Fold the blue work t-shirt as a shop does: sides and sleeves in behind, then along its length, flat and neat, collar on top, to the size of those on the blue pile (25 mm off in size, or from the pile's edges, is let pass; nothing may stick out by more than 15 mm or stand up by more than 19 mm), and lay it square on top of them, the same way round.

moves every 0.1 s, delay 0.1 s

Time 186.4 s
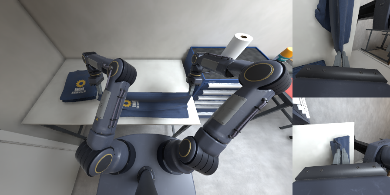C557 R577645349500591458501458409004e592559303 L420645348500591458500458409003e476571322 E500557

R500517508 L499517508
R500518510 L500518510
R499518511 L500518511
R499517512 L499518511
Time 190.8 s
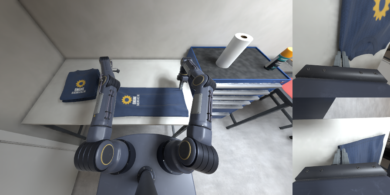C557 R577678385499591458501458409004e576603333 L420678387499592461499461408003e449609338 E500557

hold
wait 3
R500499498500500500516 L500499498500500500517
hold
hold
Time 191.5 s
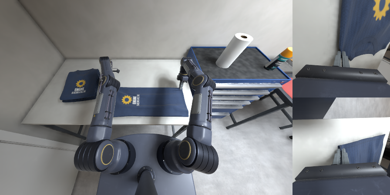C557 R577678385499591458501458409004e576603334 L420678387499592461500461408003e449609338 E500557

hold
hold
hold
R500498499501500500500 L499498499501500500500
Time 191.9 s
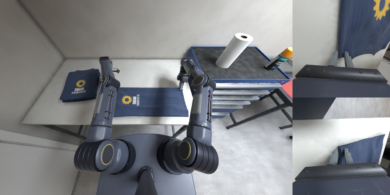C557 R577678385499591458501458409020e576603333 L420678387499592461500461408020e449609338 E500557

R502495501504500500500 L498495502504500500500
R504491504507500500503 L496490504507500500500
R505487506509500500500 L495486505509500500500
R505484506510500500506 L495483506510500500506
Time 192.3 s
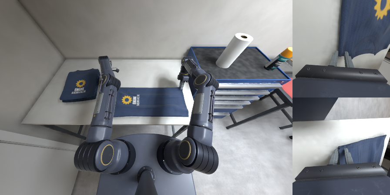C557 R578676386499593462501462407020e579599332 L419676388500594465499465406020e451606337 E500557

R504481505511500500500 L496481505511500500500
R502479502511499500500 L497480502511500500507
R498482499508498500500 L499484498507500500500
R495486497506496501506 L501489496504500500503
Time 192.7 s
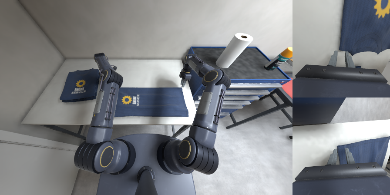C557 R580669388500597476501476403026e584588327 L418669390500598480500480402027e456595335 E500557

R492487497506494501500 L502491494503500500500
R491485496507493501505 L503488492504500500504
R488486495508491501500 L503486490504500500500
R486490494507489502500 L503486489505500500503
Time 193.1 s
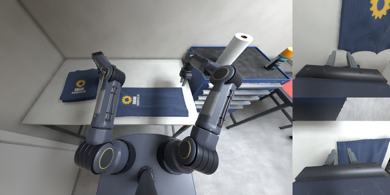C557 R577663387500599485509486401037e586579322 L418664388500599485500485401034e461589333 E500557

R484494494505487501500e505492493 L504486488505500500500
R484497494503485501505e502496497 L505487486504500500504
R482498494502483501500e499497499 L506487485503500500500
R480498494502483501504 L506487484502500500503
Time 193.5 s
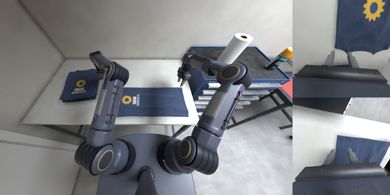C557 R571661385500600493527493404042e588574318 L420659384500600492500492400041e467580329 E500557

R480497494502483501500 L506488482502500500500
R480497494502483501500 L506489481502500500504
R480498494502483501500 L506490481502500500500
R480499494502484500505 L506491482502500500500
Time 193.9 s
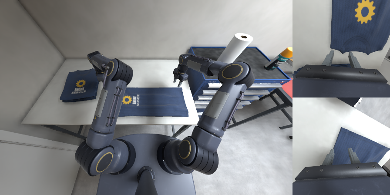C557 R563660383500600496550496414046e587571317 L423654377500600495500495400048e473573323 E500557

R481499495502485500500 L506492482502500500500
R482499495502487501500 L505493483502500500504
R484499495501488501500 L505495484
R486499496501490501503 L505496486501500500500
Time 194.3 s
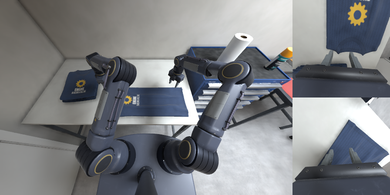C557 R555660381500600499568499426051e586570317 L425651370500600499500499400052e477567318 E500557

R488499497501491500500 L504497488501500500500
R491499497501494500500 L502498490
R495499498501497500500
L500499498
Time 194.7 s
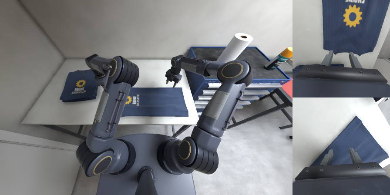C557 R550660380500600500576500436054e585570317 L427650366500600500500500400052e480564314 E500557

hold
L500499499
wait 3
R500499500
hold
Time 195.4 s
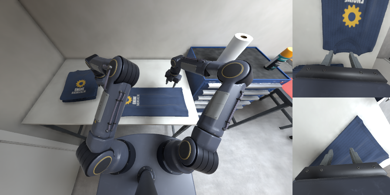C557 R550660380500600500577501436054e585570317 L427650365500600500500500400052e480563314 E500557

hold
hold
R499498499 L500498499
R499492499e501496501 L500493499e500494501
R500483499e501487501 L500484499e500486501
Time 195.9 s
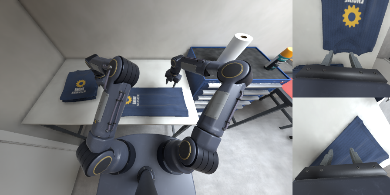C557 R550660381500600500577501436054e585570317 L427649365500600500500500400052e480563314 E500557

R500476498e500480501 L500477499e500479501
R500475498e499478501 L500475499e500478500
R500476499e499479501 L499476499e500479501
R500482499e499482503 L499482499e500482503
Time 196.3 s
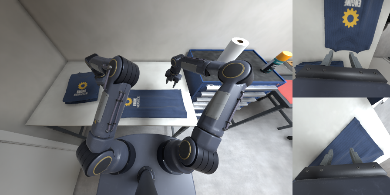C557 R550659380500600500577501436054e585571317 L427649365500600500500500400052e480564314 E500557

R499491499 Le500490503
L500498499
hold
hold
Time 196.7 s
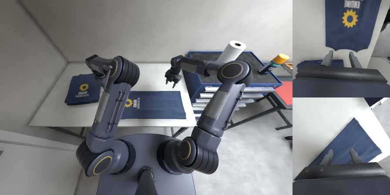C557 R550660380500600500577500436054e585570317 L427650365500600500500500400052e480564314 E500557

R500498499
hold
L501501500501500500500
L504504504503499498500
L510509509505498497500
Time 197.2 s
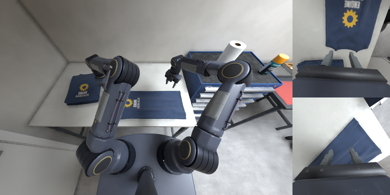C557 R550660380500600500577501436054e585570317 L427650365500600500500500400052e480564314 E500557

L515514514507496495500e495499501
L522518518509495493500e493497501
L527520522512493491500e491496501
L533522525513490490500e491497501
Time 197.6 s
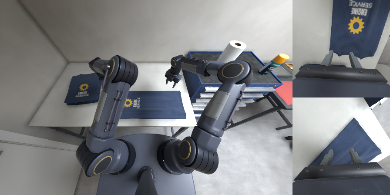C557 R550660380500600500577501436054e585570317 L434656371507599510505509401052e478563314 E500557

L538522526514486488500e490497501
L541520525513483487500e490496501
L543518522512479487500e488495501
L543516517510476486500e487494500
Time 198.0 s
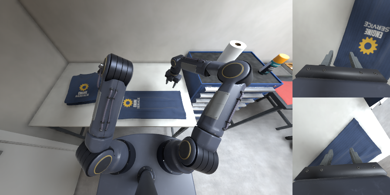C557 R550660380500600500577501436054e585570317 L449665382518594530526525407052e475561314 E500557

L542514511508473486500e486495500
L539513503504471487500e486495500
L538513493500470487500e486495500
L536512484497470488500e487495500
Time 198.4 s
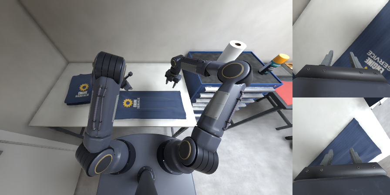C557 R550660380500600500577501436054e585570317 L466672387520586548563526427052e469559314 E500557

L534512473493470490500e487496500
L531511464489473493500e487496499
L530510454486475494500e486496499
L527507449484477496500e484497500
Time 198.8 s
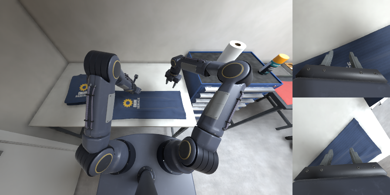C557 R550660380500600500577501436054e585570317 L481677378512588547590510458052e465557313 E500557

L524503447484480497500e484497501
L522500445483484499500
L519497446484487500500
L516495449484490501500e489499500
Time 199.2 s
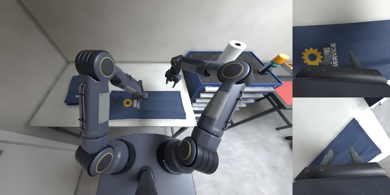C557 R550660381500600500577501436054e585570317 L491679357505596528599500486052e460555312 E500557

L513494456486492501500e489500501
L509493465489494501500e490501502
L505495474492496501500
L502497484
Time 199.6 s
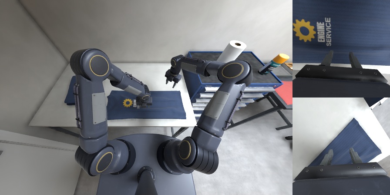C557 R550660381500600500577501436054e585570317 L497676338501600509600500498052e457554312 E500557

L501498492498499500500
hold
hold
L499500500
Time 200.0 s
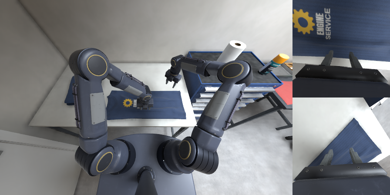C557 R550660381500600500577501436054e585570317 L498675334500600505600500501052e456553312 E500557

hold
hold
R493501498500498500500
R486503497500496500500
R480504496500495500500
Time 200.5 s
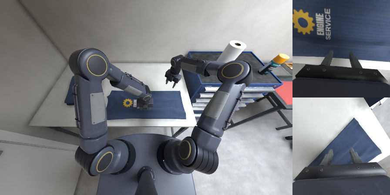C557 R549660381500600500577501437054e584570317 L498676334500600505600500500052e456554312 E500557

R478505496500494500500 L499500499500500500503
R475507496500493500500
R473507496500492500500 L500501499
R471508495500491500500 L500501499
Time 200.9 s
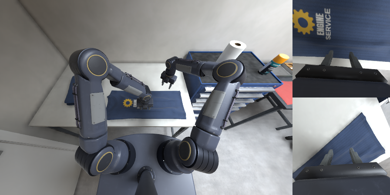C557 R540663379499600500583500444054e581571320 L498676334500600505600500500055e456554312 E500557

R469509495500490500503 L500501499
R469511495500490500500 L499502499
R469511495500489500500 L499503499
R469512495500489500500 L500504499
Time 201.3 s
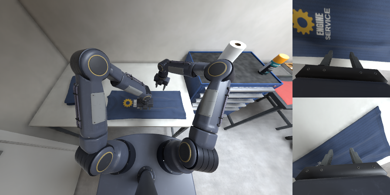C557 R528667378500600500590500456054e574574324 L498676334500600505600500501055e457554312 E500557

R469513495501488500500 L500504499
R471514495501488500500 L499504499
R473514496500487500500 L499505499500501500503
R475514497500487500500 L500506499
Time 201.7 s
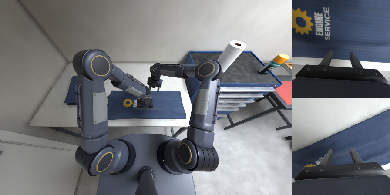C557 R515673376500600500596500471057e567578328 L498678334500600505600500500055e458555313 E500557

R477515496500487500500 L500506499
R480515497500489500500 L500506499
R482516497500490500500 L500507499
R485516498500493500500 L500510499
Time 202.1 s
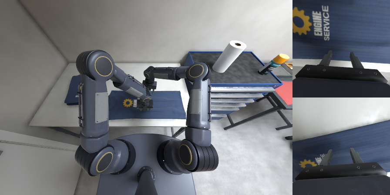C557 R506679375500600500599500489057e560584332 L498681334500600505600500500058e459557314 E500557

R486517498500495500500 L500513499
R488516499501497500500 L499515499
R491514499501497500500 L500514500
R494512498e497513504 L500513499
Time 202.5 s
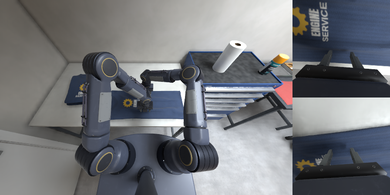C557 R500686374500600500600500497057e555589334 L498686334500600505600500500058e463559316 E500557

R497511498500498501500e500513504 L500510499
R499509499 L500508499
R500507499500500500500 L500507499501500500497
R501506500 L500506499
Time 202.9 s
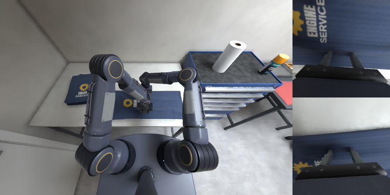C557 R498691374500600500600500501057e554593336 L498691334500600505600500500058e466562318 E500557

R500504500 L500505499
R500503499 L500504499500500500496
R500503499 L500503499
L499503499500500500503
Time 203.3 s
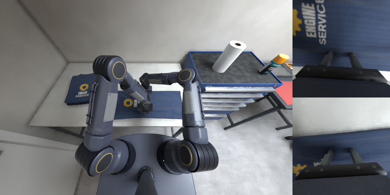C557 R498693374500600500600500500057e554594336 L498693334500600506600500500055e468563319 E500557

hold
hold
hold
hold
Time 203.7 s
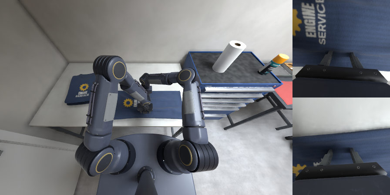C557 R498693375500600500600500500057e554595336 L498693335500600506600500500057e468564319 E500557

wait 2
R500502499500500500495 L500503499499500500495
hold
L499502499
hold
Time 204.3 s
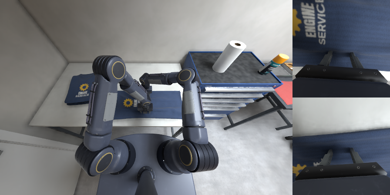C557 R498693375500600500600500500053e554595336 L498693335500600505600500500057e467564320 E500557

hold
L499502498500500500497
R500502499500500500493 L499502499500500500493
hold
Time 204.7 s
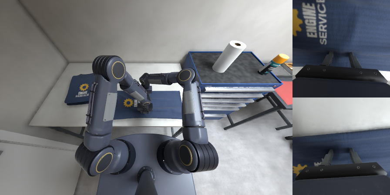C557 R498693375500600500600500500046e554595336 L498693335500600505600500500046e467564319 E500557

hold
hold
R500502498500500500494 L500502499500500500494
hold
hold
